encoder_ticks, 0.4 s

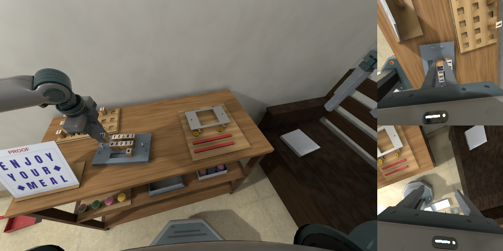R joints 122 82 -89 121 -68 115 -119, 388 -472 326, 0 0 -100, -30 -96 0, 102. L joints 98 64 -101 128 85 -82 -23, 496 326 118, 11 1 -99, 99 4 11, 23. Torso joints 668. Base. Camera 131 -5 589, 65 -4 -76, -6 -100 0
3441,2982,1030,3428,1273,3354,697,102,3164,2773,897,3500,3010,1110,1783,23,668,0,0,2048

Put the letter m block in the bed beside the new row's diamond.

3441,2981,1031,3428,1273,3354,698,102,3134,2708,870,3599,2940,1134,1930,15,667,0,0,2048
